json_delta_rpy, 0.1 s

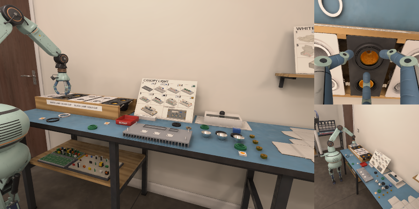R -51 -513 941, 0 0 -100, 89 -45 0, 63, tips 0 -40 146, 34 19 146, -35 20 146. Base. Camera -1104 465 1150, 29 -93 -22, -95 -30 3

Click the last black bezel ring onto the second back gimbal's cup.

{"arm": {"position": {"x": -10.8, "y": 19.4, "z": -1.5}}}
